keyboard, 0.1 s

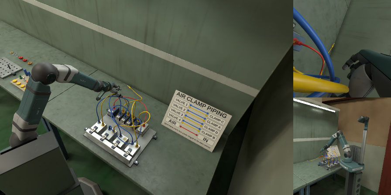R -104 907 968, 77 63 8, -21 13 97, 44, tips 15 6 120, 15 88 121, 6 44 74. Base. Camera 1156, 6 70 72, 100 -9 0

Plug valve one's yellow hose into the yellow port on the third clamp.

B 3 0 0.0
